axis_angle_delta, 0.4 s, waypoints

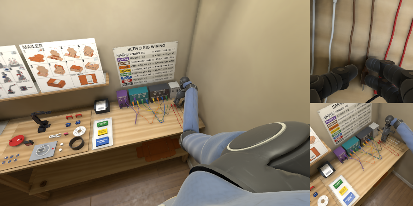R 728 -733 35, 0 0 -100, 18 98 0, 12, tips 0 -18 177, 15 16 178, -15 17 178. Base. Head -34 45. Camera 124 -54 944, 59 -39 -71, -55 -83 0

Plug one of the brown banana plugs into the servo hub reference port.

position: 1.9 0.3 -0.4; rotation: -0.21 -0.98 -0.08 0.3; gripper: 1.8; thumb: 0.0 -0.4 0.0; index: 0.0 0.3 0.0; middle: 0.0 0.3 0.0
base: 0.0 0.0 0.0
head: 0.1 0.0
